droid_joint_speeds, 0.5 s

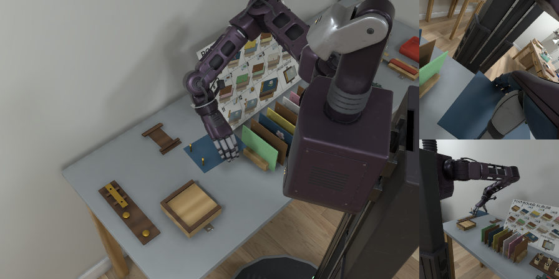R joints 90 54 -121 110 -60 66 77, 317 -178 956, -4 -2 -100, -81 58 2, 81, tips 13 -19 99, 17 96 101, 3 94 103, -11 95 100, -24 87 86. Torso joints 770. Base. Camera 112 570 1895, 20 -61 -77, -95 -31 0

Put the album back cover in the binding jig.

[0.00, 0.00, 0.00, 0.01, 0.00, 0.00, 0.00, 0.00, 0.000, 0.000, 0.000, 0.002, 0.000, 0.000, 0.002, 0.001, -0.001, 0.000, 0.000, 0.000, 0.000, 0.000, 0.000, 0.000, 0.004, 0.122, 0.161]
